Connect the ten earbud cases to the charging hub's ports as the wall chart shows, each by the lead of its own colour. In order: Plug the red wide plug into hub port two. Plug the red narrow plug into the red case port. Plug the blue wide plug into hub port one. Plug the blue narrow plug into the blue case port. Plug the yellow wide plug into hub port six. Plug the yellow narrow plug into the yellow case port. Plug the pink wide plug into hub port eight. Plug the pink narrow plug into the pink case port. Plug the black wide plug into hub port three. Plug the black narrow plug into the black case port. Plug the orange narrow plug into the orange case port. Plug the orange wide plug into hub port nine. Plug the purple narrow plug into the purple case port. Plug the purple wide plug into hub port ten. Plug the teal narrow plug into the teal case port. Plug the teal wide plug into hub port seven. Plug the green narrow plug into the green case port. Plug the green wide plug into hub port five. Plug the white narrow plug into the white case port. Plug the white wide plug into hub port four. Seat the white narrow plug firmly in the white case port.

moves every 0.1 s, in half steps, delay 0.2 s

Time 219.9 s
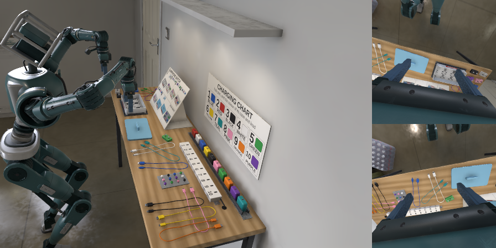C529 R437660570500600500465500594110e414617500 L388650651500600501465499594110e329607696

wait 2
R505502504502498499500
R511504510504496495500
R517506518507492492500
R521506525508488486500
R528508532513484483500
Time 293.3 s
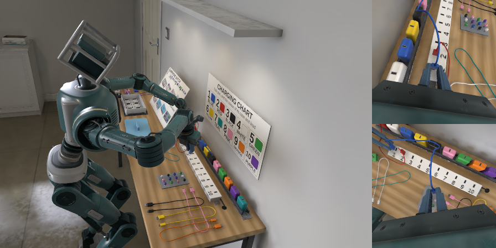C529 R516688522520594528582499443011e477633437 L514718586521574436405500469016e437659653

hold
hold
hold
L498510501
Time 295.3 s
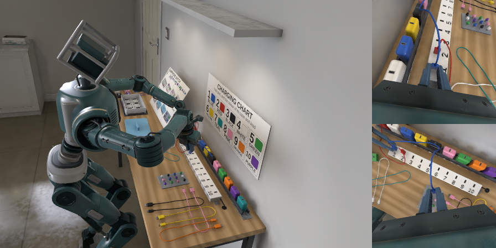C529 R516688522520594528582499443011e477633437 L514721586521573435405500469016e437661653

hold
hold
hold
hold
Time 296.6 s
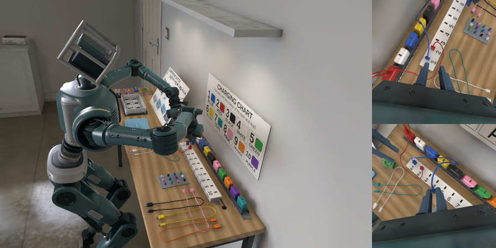C529 R521693554515587547597497474011e491635457 L502700588529588462421500439026e432633656

R530532591533442493500 L422462418522446526500
R536540569532442495500 L420466410519450528500e539416401
R534546543527452498500 L420470406513456527500e536432398
R527548526519468501500 L421472405510462524500e529448402
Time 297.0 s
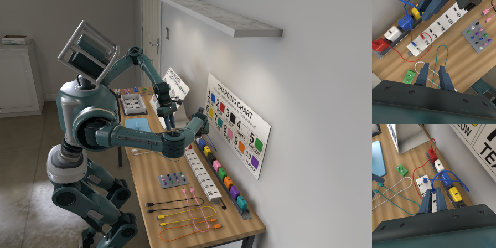C529 R527700573495575566599494515011e497650470 L487692572522597488449500414026e439613640

R514536513511484498500 L432478415507472519500
R505518504504494500500 L446482432503482512500
R502506499 L468490461501490506500
hold
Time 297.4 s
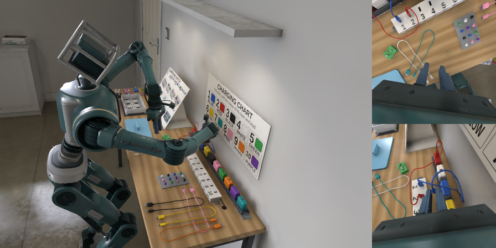C529 R530707577484568571595492529011e497660476 L473687555510599497469500405026e443604622

hold
hold
R513506514
R525512527
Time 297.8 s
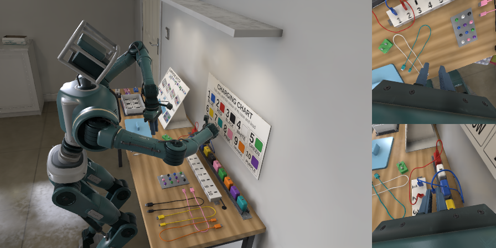C529 R530707577484568571595492529011e497660476 L471686553510600498470501404026e443604621

R530512536
R529506530501500497500
R520502518
R510504508
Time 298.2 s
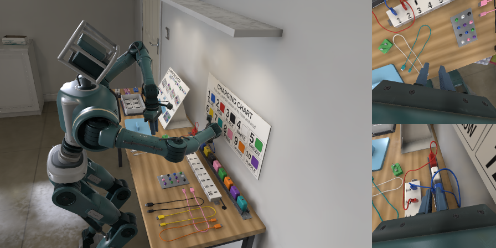C529 R536709583484568571595492530011e497662486 L471686553509600498470500405026e443604621

R504510502
R500514500
R500514500
hold
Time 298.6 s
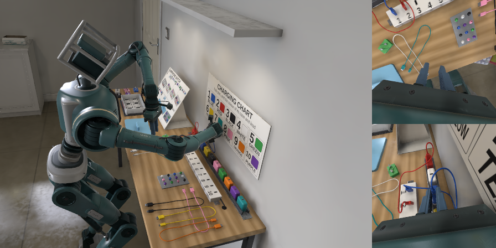C529 R537710584485568572595491529011e497663488 L471686553510600498470501405026e443604621

hold
L502502499
R498516501
R498518501
R498520501
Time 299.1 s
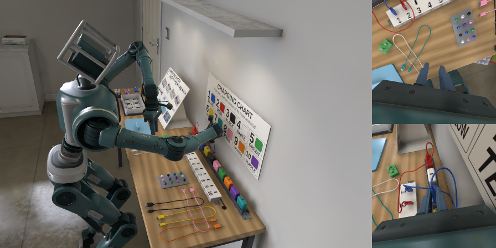C529 R537710584485568572595490529011e497663488 L471686553510600498470501405026e444604621

R500522500 L501500502
hold
R500524500
hold
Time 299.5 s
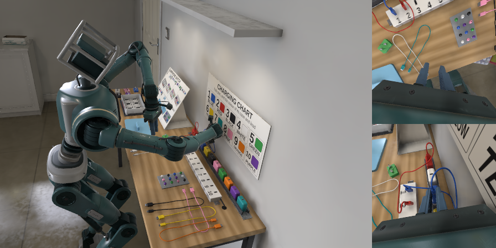C529 R537710584485567573595490529011e497664488 L471686553510600498470501405026e444604621

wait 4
R498522501
R498516501
R500512500
R500510500
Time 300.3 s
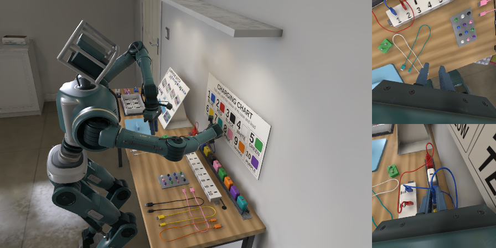C529 R537710584485567573595490529011e497663487 L471686553510600498470501405026e444604621

R500508500
R503506501
R503504501
hold
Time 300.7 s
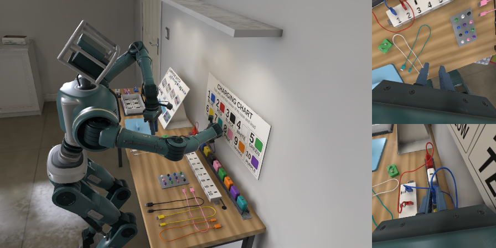C529 R537710584484568572595491529011e497663488 L471686553510600498470501405026e443604621

hold
R500504500
R497504499
R495502499
hold
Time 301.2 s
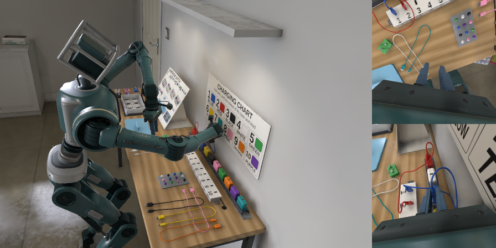C529 R537710584485568572595491529011e497663488 L471686553510600498470500405026e443604621

R495504499
hold
hold
hold
R497510499
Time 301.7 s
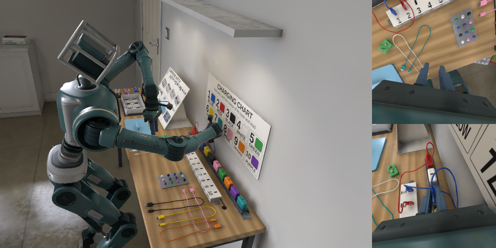C529 R537710584485568572595490529011e497663487 L471686553509600498470500405026e444604621

R497514499
R497518499
R497520499
R497520499
R495522499
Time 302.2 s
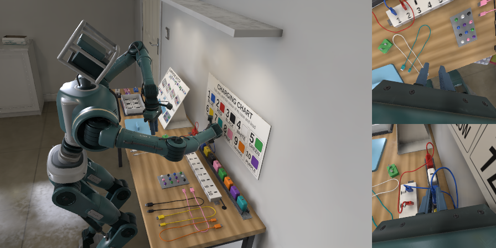C529 R537710584485567572595490529011e497663487 L471686553510600498470501405026e444604621

hold
R495522499
hold
R495524499
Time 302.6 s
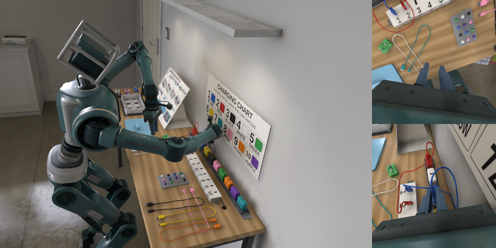C529 R537711584486567573595489529011e497664487 L471686553510600498470501405026e444604621

hold
hold
hold
R496512500495498503510
R496506500
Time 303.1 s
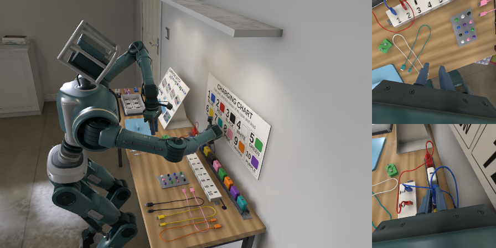C529 R537711584486567573595490529011e497664487 L471686553510600498470501405026e444604621

R495504499
hold
hold
hold
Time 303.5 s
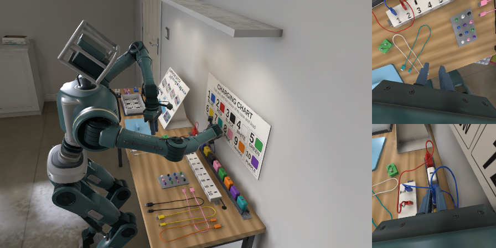C529 R537711584485568572595491529011e497664487 L471686553509600498470500405026e443604621

hold
hold
hold
R500474484499502498500 L490510531501498506500
R500448468494506497500 L478522566504494514500
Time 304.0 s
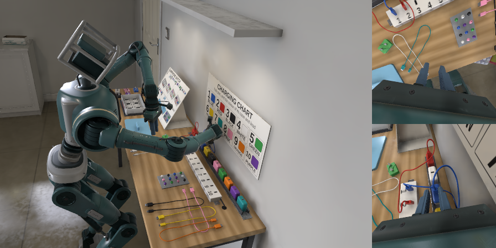C529 R536712583484568571595491530021e497664487 L471686553509600498470500405026e443604621

R490430459476520495500 L468534600506486526500
R478428462459534496500 L460540618508480537500
R469436463450542497500 L457542629506476543500e471540582
R463452457449544500500 L458540626506478543500
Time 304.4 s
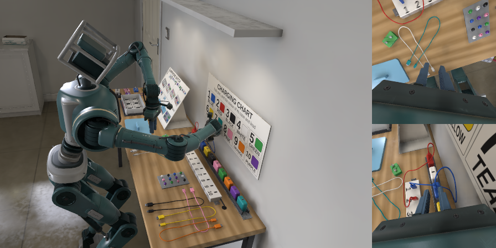C529 R535701577492576564597492521021e498649478 L466691568496600501477500403026e440609634

R457472442448544502500 L463536614507482535500
R450488430448544507500 L468530593505488525500
R444500419449542511500 L483518554503494512500
R439506411448542514500e486448513
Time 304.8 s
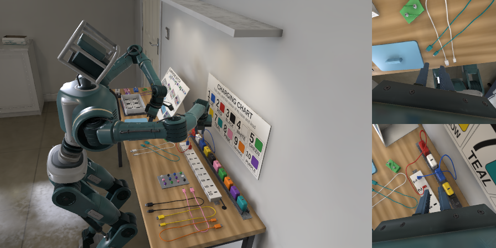C529 R527692567508594533600495492021e496630479 L458699593469595502492499400026e433617648

R434514402448542519500e490464506 L501500502
R430518395450542522500e494480497
R427526390455540526500e495494480
R428528389461534525500
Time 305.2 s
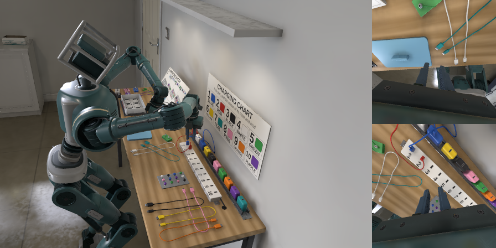C529 R514694548502600496593497464021e494623479 L456701598466594502493499400026e432618650

R434528399473526521500
R447524417481518516500
R468514454
R488506484496502505500
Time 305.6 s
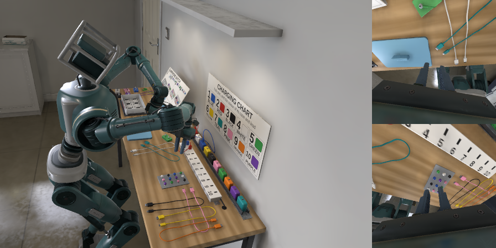C529 R500699526484595475583499444021e492623470 L456701598466594502493500400026e432618650

hold
hold
hold
B500497496
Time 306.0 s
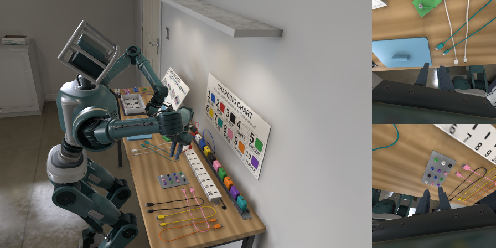C529 R497700522481594472582500442021e492624469 L456701598466594502493500400026e432618650

B501491489
B503484480
B504478472
B504473466
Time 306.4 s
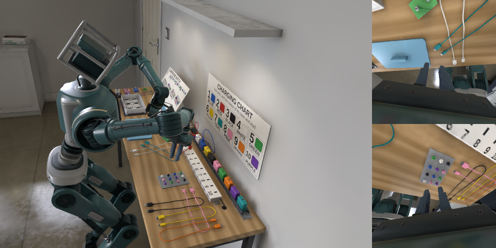C529 R498700516480594472580500440021e492624463 L459701593466594503490499400026e437618645

B504469461
B504466457
B504464454
B504464454
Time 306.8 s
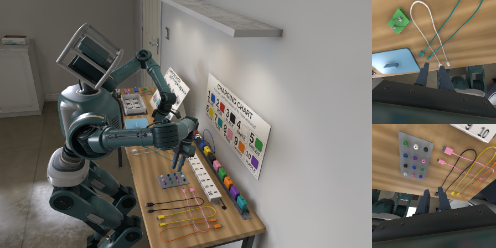C529 R501700493477594475573500432021e488624441 L470701573466594507479499402026e454618628

B505464455
B505467457
B504469460
B503473466
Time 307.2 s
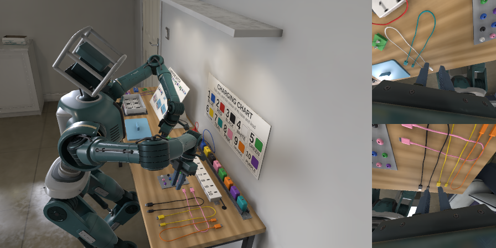C529 R500700465474594478563500423021e481624415 L481701549467594511466500406026e471618606

B503479473
B502485480
B501491488
hold
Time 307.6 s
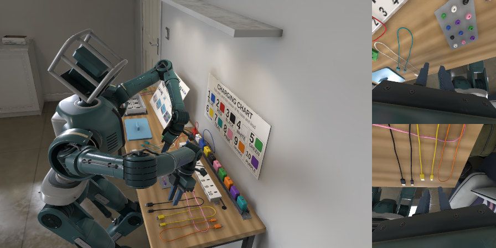C529 R498701448472594481557500418021e474624400 L485701533468594514459500409026e481618590

hold
hold
hold
hold
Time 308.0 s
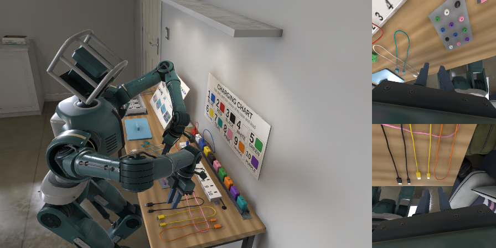C529 R497700447472594481556500417021e473624398 L485701532469594514458500409026e481618589

R500490479502500496497 L501500469500498500500
R498478457507500492497 L500500437501494502500
R497468435512500481500 L502500404502486503500
R495462424517500474500 L502500388501480506500
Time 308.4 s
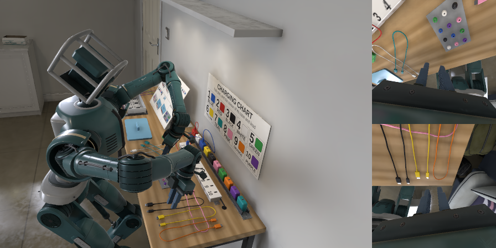C529 R497698442475595483556500417018e469623394 L486701525468594514460500409026e484618583

R496458421521500472500 L501502379501474506500
R496460421519500473500 L501506374502468508500
R496466430513500479500 L503510373501464509500e518522399
R498472445508500486500 L504512375501462509500
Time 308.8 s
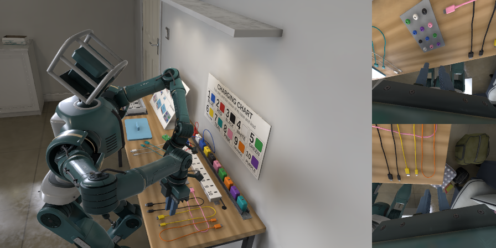C529 R496690426494600496556500417018e447627375 L486701501462592509477500403026e491621563

R499484470 L503518378501460509500
R501494490502500499500 L503524378500458512500
R502500499 L505536381497456511500
L505548390496458509500
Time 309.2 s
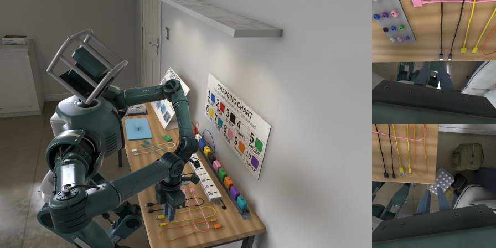C529 R496686419500600500556500417018e438631370 L486705475454589499505501400026e492629543

L504558419497468506500
L504558451498480504500
L504540479
L501520495500496500500
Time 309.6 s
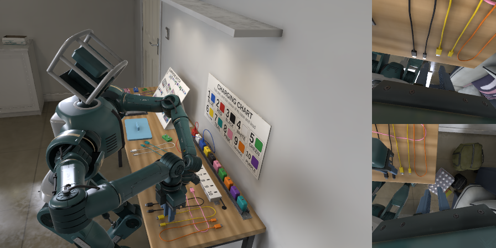C529 R496686419500600500556500417018e438631370 L487715457450586486527500404026e491641531

L502506499
hold
hold
hold
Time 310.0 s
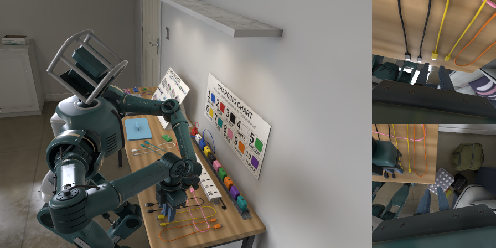C529 R496686419500600500556500417018e438631370 L487718456451586485529500404026e491643530

L499512503494498517500
L500524504489496532500
L500532507488494535500
L499530505490496527500
L498526501496498516500
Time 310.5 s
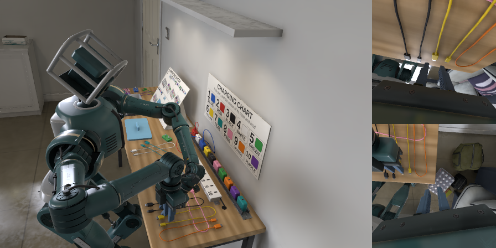C529 R496686419500600500556500417018e438631370 L487721457439577480531500405026e492653532

L499524498
L499520498499500503500
L500516500
L501510502
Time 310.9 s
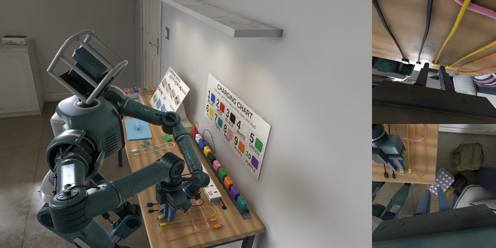C529 R496686419500600500556500417018e438631370 L487726457432570477532500405026e491660531

L501508502501500497497
hold
hold
hold
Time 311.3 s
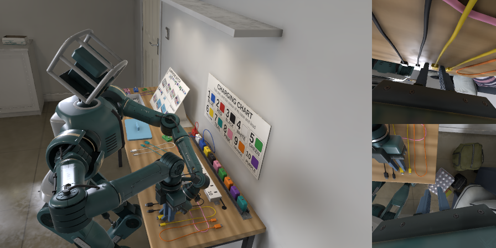C529 R496686419500600500556500417018e438631370 L487727458431569477532500405023e491660531

hold
L502504499499500498477
L502502499
L502500496
R500500500
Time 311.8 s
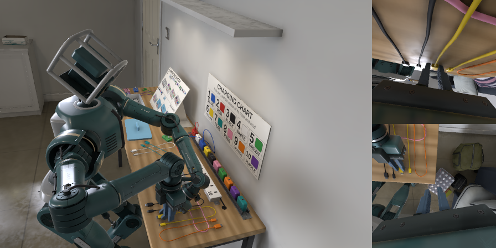C529 R496686419500600500556500417018e438631370 L487727458431569477532500405016e491660531

hold
hold
R494514529496504505500 L501472506502494499500
R486532559491508512500e559470533 L506444518501488497500
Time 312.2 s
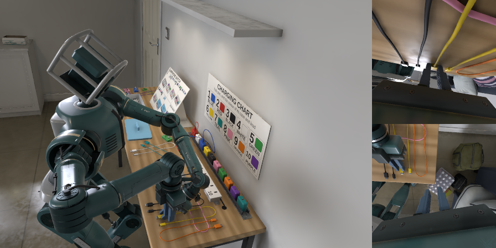C529 R496686419500600500556500417018e438631370 L487727457432569477532500405016e491660531

R479550587485514525500e599460563 L512434549503474494500
R478562596480522537500e627468590 L516444579505462493500
R478580594477528548500 L521470604505458493500e508426641
R479594584476530551500 L524496616505460493500
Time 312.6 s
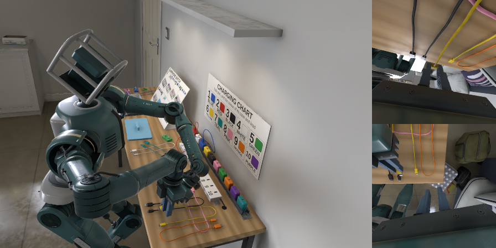C529 R492696434483598491547500412018e457624382 L489716466440573467548500412016e496647549

R486594559483524542500 L521512604504470495500
R492582535490514527500 L515516581503480498500
R497552511497506511500 L508512546
R499524503499502503500 L503506517502498499500
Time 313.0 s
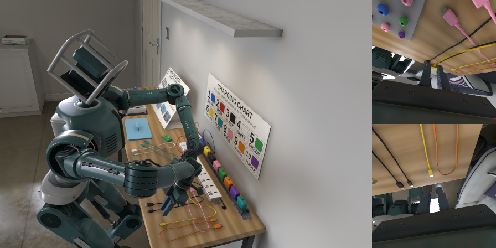C529 R489714448453586484532500405018e478633401 L493717487452576456567500426016e494639572

hold
R502502499
hold
R500500500
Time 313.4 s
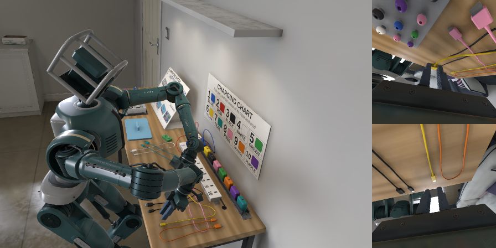C529 R489718448451586484531500405018e479635402 L493717489453577456568500426016e493639574

R500500500501500502500
R503510498497504515500
R507522496492506530500
R508528498490506534500
R506528499491506528500
